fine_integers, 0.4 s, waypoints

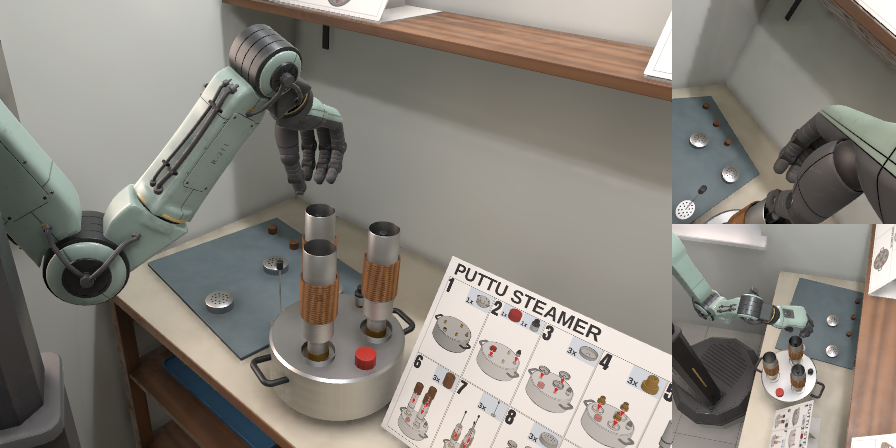R 165 -505 354, 5 -8 -100, 70 -71 9, 21, tips 20 36 148, 27 76 149, 5 76 150, -16 76 145. Base. Camera -641 -213 752, 80 -35 -49, -38 -92 3
16508,-50532,35421,28237,11474,165,2118,1953,3593,14843,2738,7608,14940,525,7634,14978,-1579,7554,14512,0,0,0

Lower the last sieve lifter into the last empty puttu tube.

22572,-48064,29983,29169,5459,335,2168,1971,3600,14896,2737,7650,14939,528,7661,14978,-1577,7620,14514,-3,10,-2
